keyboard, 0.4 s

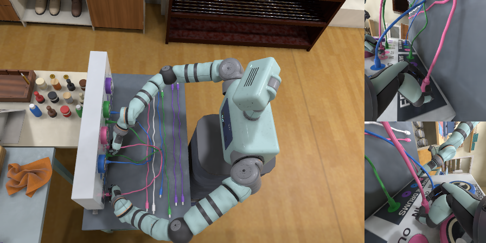R -190 1222 422, -57 82 -2, 4 0 -100, 4, tips 16 26 90, 15 49 91, 6 38 53. L -184 1337 230, -58 82 -3, 5 0 -100, 5, tips 15 -26 90, 15 -50 91, 5 -38 53. Base. Camera 1382, 11 90 43, 99 -12 0

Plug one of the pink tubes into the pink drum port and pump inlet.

R> d3 w1 x4 thumb 0 1 -1 index 0 -1 -1 L> x5 thumb 0 -4 -2 index 1 5 -2
